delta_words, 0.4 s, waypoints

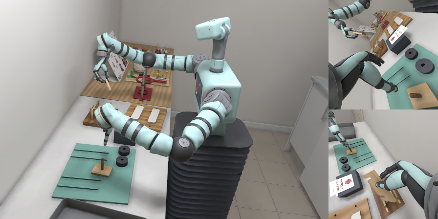R -225 593 1302, 56 80 -24, -76 37 -53, 2, tips 14 32 105, 18 47 104, 1 45 102. L -158 689 953, -12 99 6, 11 7 -99, 71, tips 13 2 104, 17 -81 106, 3 -81 105. Base. Camera 1710, 6 48 87, 99 -13 0

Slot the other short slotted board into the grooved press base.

R left 2 down 31 away 27 ccw 23 tipleft 14 close 1t501525489i498487494m503490494 L left 2 down 52 near 54 tipnear 3 cw 5 tipright 7 open 1t500500500i500500500m500500500 B500500500
